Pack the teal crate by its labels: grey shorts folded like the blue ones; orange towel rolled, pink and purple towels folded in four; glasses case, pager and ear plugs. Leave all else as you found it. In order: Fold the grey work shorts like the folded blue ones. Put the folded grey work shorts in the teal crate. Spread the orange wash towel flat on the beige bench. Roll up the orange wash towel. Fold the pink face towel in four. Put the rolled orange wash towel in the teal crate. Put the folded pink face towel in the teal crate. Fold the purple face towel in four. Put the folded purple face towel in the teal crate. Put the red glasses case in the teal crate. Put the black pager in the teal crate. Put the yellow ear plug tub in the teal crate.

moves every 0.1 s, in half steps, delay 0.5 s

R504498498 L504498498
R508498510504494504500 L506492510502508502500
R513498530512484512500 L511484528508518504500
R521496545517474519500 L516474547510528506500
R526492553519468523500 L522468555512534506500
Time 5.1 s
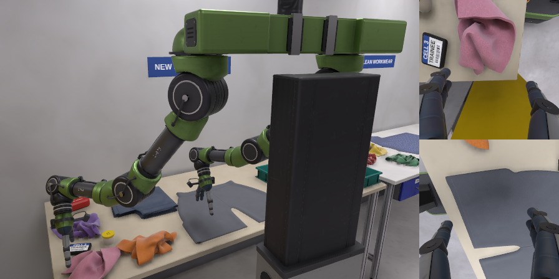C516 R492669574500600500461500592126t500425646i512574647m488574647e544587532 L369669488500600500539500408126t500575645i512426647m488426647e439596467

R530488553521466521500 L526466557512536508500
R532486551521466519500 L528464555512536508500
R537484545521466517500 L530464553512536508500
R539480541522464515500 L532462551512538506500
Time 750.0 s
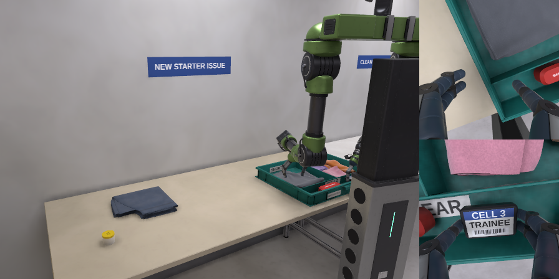C516 R722686692500600500588500547086t500449645i512552646m488552647e720600621 L616665658500599513600499506082t500550646i512451646m488451647e608604564

R500516498
L500498496500500500500
hold
L500500498
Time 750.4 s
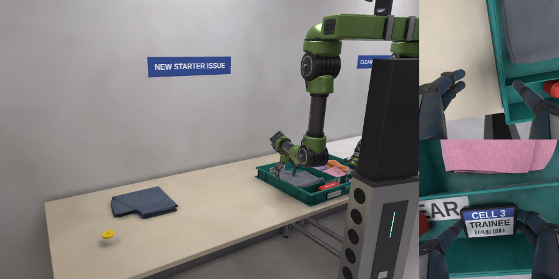C516 R722691691500600500587500549086t500449645i512552646m488552647e720599623 L605666656498600509596500527083t500551646i512451646m488450647e608604562

hold
hold
hold
hold
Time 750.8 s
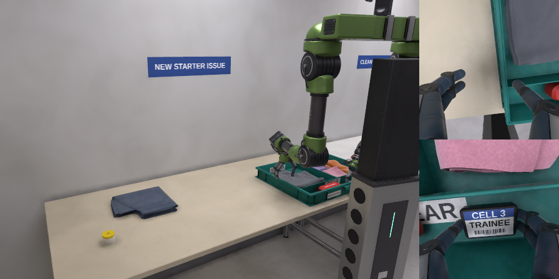C516 R722693691500600500587500549086t500449645i512552646m488552647e720599624 L605666656497600508596500528083t500551646i512451646m488450647e608604562

hold
L500498498
hold
hold
R500500498t500512500i500490501m500490501 L500498498
Rt500501500i500500501m500500501
Rt500499500i500501500m500501500
Rt500497500i500502500m500502500
Rt500496500i500503500m500503500
Rt500492500i500506500m500506500
R498498498t500494500i500504500m500504500
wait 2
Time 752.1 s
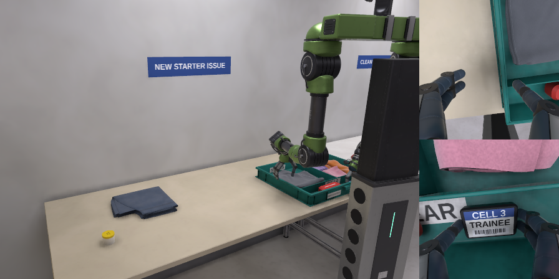C516 R722694691500600500587500549090t500447645i512554647m488554647e720599625 L605666656497600508596500528083t500551646i512451646m488450647e608604562

hold
R500488498 L490500494500498500500
R500472498500502500500 L472500487498492500500
R500456498500504500500t500499500i500501500m500501500 L457500481498488498500
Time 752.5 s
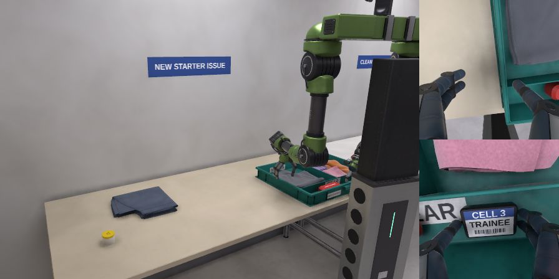C516 R722694691500600500587500549101t500441645i512559647m488559647e720599625 L605666656497600508596500528083t500551646i512451646m488450647e608604562

R500448498 L445500478496484498500
R500444498500504500500t500499500 L443500476496484498500
R500444498500504500500t500499500i500501500m500501500 L441500476496482500500
R500444498500506500500t500499500 L441502476496482500500
R500444498i500501500m500501500 L441502476496482500500
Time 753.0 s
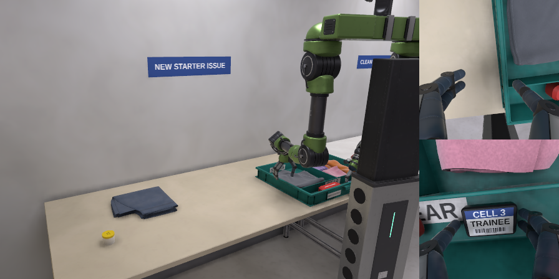C516 R722692691500600500587500549102t500440645i512559647m488559647e720599624 L603666656497600508596500530083t500551646i512451646m488450647e608604562

R490444492500510500500 L441502476494482498500
R472442485504520502500 L439504474496482498500
R457442475506528504500 L435506474496480498500
R447442470508532506500 L435506472496480500500
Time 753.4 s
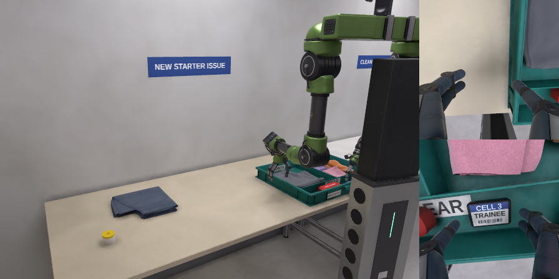C516 R722682692500600501588500547104t500439645i512560647m488560647e719601619 L593666652498600505592500539083t500551646i512451646m488450647e609603562

R445440468508534508500 L433506474496478500500
R443440466508534508500 L435506474496478500500
R453450472506528506500 L445506478496482498500
R471470481504518504500
